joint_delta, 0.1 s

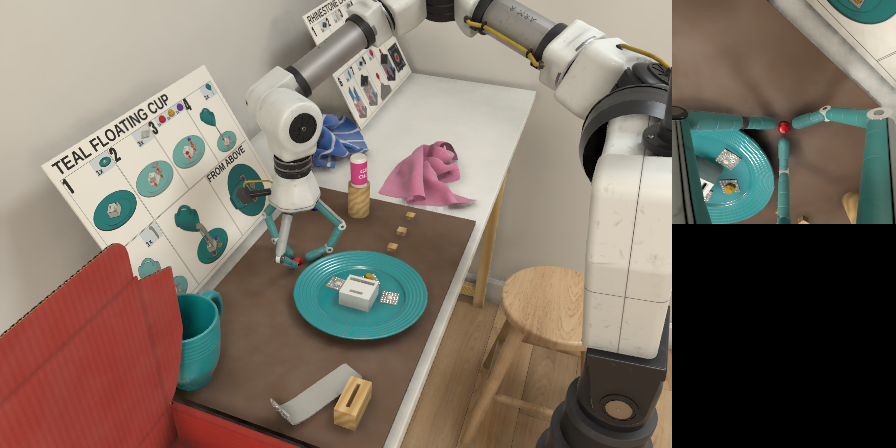R joints 118 27 -125 96 -73 64 -40, 538 -55 -9, 0 0 -100, 17 -98 0, 26, tips 0 -19 168, 16 10 168, -17 10 168. Torso joints 242. Base. Camera 106 698 689, 35 -74 -57, -90 -43 0

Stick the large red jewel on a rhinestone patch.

R500500500500500499500498t500502500i498499500m502498500 B500500500
